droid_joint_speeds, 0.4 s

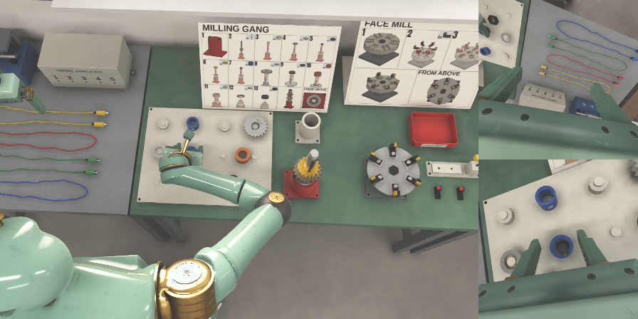R joints 55 43 -78 112 47 -94 -68, 508 -203 51, 61 -11 -78, -19 -98 -1, 59. L joints 135 28 -109 85 162 -116 91, 482 156 415, 0 0 -100, 0 100 0, 110. Torso joints 358. Base. Camera 11 -350 1301, 34 0 -94, -5 -100 -1

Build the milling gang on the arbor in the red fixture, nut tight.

[-0.09, -0.03, -0.06, -0.15, -0.21, 0.20, -0.03, 0.46, 0.00, 0.00, 0.00, 0.00, 0.00, 0.00, 0.00, 0.00, 0.000, 0.000, 0.000, 0.000]
